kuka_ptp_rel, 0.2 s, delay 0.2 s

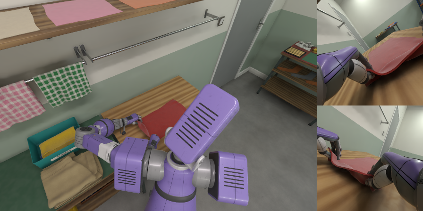R joints 47 -6 -88 90 -49 -98 105, 388 168 29, 58 15 -80, 79 -35 50, 0, tips 16 42 124, 22 53 126, 4 50 127, -13 47 122. L joints 85 71 -101 86 23 26 45, 513 291 30, 36 -35 -87, -63 60 -50, 0, tips 16 -45 122, 21 -57 126, 3 -52 124, -12 -50 122. Torso joints 438. Base. Camera -175 59 1052, 65 8 -75, 15 -99 2

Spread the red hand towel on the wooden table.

R: PTP_REL {A1 -0.16, A2 -0.10, A3 -0.12, A4 0.00, A5 -0.16, A6 -0.13, A7 0.00}
R: SET_thumb({thumb_x -2.1, thumb_y -14.7, thumb_z 5.8})
R: SET_index({index_x 0.8, index_y 8.3, index_z 2.7})
R: SET_middle({middle_x -0.3, middle_y 6.5, middle_z 2.1})
R: SET_ring({ring_x 0.0, ring_y 3.2, ring_z -0.1})
L: PTP_REL {A1 -0.01, A2 0.16, A3 -0.04, A4 -0.01, A5 -0.08, A6 0.16, A7 0.05}
L: GRIP(9.7)
L: SET_thumb({thumb_x -1.3, thumb_y 17.6, thumb_z 4.2})
L: SET_index({index_x 0.2, index_y -10.4, index_z 2.6})
L: SET_middle({middle_x 0.3, middle_y -6.9, middle_z 1.2})
L: SET_ring({ring_x 0.0, ring_y -4.5, ring_z -0.1})
